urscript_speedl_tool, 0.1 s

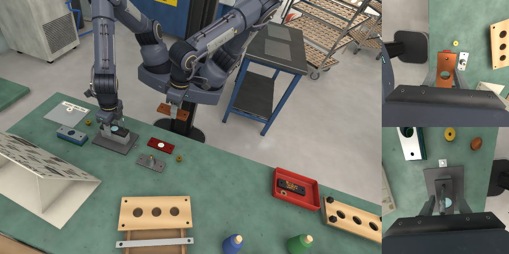R -217 702 605, 0 100 0, 31 0 95, 52. L 31 545 582, 1 100 0, -31 0 -95, 42. Base. Camera 1576, 11 73 68, 99 -16 0

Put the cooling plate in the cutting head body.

speedl(in_tool([-0.002, -0.003, -0.027, 0.00, 0.00, 0.00]), a=5) # right
rq_move(135) # right
speedl(in_tool([0.000, 0.000, 0.000, 0.00, 0.00, 0.00]), a=5) # left
rq_move(181) # left
set_base([0.000, 0.000, 0.00])
